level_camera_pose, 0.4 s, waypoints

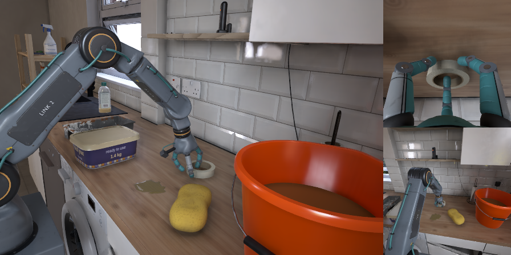R 17 434 897, 22 96 17, -15 -14 98, 49, tips 0 -33 147, 28 16 146, -28 16 146. Camera 461, 1 29 96, 100 -5 0
R504609474522596517485486598049t500500500i500500500m500500500

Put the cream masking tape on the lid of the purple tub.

R504610474522596517485486598041t500506500i495497500m506497500
